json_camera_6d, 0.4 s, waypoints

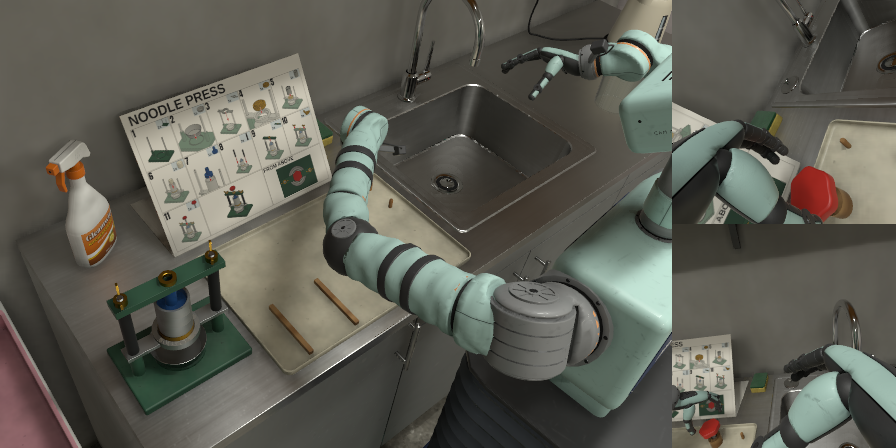R 358 -279 1233, -80 56 20, -34 -71 62, 81, tips 13 -10 103, 18 89 104, 3 90 105. L 36 -119 1366, -8 71 70, 16 71 -69, 65, tips 12 -1 105, 18 -78 105, 3 -78 105. Base. Camera 996, 8 -70 -71
{"right": {"position": [0.358, -0.279, 1.233], "rotation": [-0.491, -0.429, -0.759, -0.342, -0.706, 0.620], "gripper": 0.081, "thumb": [0.013, -0.010, 0.103], "index": [0.018, 0.089, 0.104], "middle": [0.003, 0.090, 0.105]}, "left": {"position": [0.036, -0.119, 1.366], "rotation": [0.984, -0.061, 0.170, 0.163, 0.706, -0.689], "gripper": 0.065, "thumb": [0.012, -0.001, 0.105], "index": [0.018, -0.078, 0.105], "middle": [0.003, -0.078, 0.105]}, "base": [0.000, 0.000, 0.000]}

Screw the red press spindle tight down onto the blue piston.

{"right": {"position": [0.358, -0.279, 1.234], "rotation": [-0.490, -0.429, -0.759, -0.342, -0.705, 0.621], "gripper": 0.081, "thumb": [0.013, -0.010, 0.103], "index": [0.018, 0.089, 0.104], "middle": [0.003, 0.090, 0.105]}, "left": {"position": [0.035, -0.116, 1.370], "rotation": [0.984, -0.063, 0.168, 0.162, 0.711, -0.684], "gripper": 0.065, "thumb": [0.012, -0.001, 0.104], "index": [0.018, -0.078, 0.105], "middle": [0.003, -0.079, 0.105]}, "base": [0.000, 0.000, 0.000]}
